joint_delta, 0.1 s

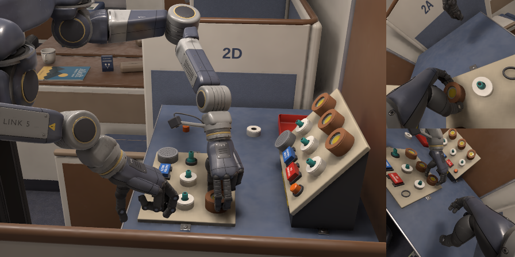R joints 94 103 -110 136 63 -34 35, 341 -251 131, 0 0 -100, 94 34 0, 68, tips 15 5 124, 24 88 126, 6 88 126, -10 40 66, -22 39 59. L joints 16 85 -111 80 98 -32 -15, 482 -61 41, 0 1 -100, -28 96 1, 54, tips 23 -12 125, 24 -82 125, 5 -81 126, -11 -43 56, -22 -42 51. Torso joints 620. Base. Camera 489 -989 699, -6 89 -46, 100 7 0

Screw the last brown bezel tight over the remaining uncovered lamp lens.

R501500499500500501499501t500500500i500500500m500501500r500500500l500500500 L503506510504507489494510t498508500i500492500m501491500r500501502l501500500 B500500500
